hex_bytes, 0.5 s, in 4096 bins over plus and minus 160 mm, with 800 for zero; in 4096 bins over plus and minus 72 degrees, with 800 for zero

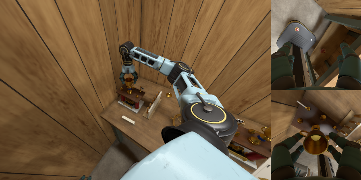R -45 410 503, 0 100 -1, 100 0 3, 60, tips 18 -38 132, 19 38 131, -19 39 131, -19 -38 131. L -253 666 -57, 21 92 33, 4 -34 94, 112, tips 19 66 131, 19 -66 131, -19 -66 131, -19 66 131. Base. Head -42 45. Camera 1453, 0 71 71, 100 0 0

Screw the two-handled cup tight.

8077F980480B806DB8767800800800800800800800800800800800800800800800800800800000800800800800800800800800800800800800800800800800800
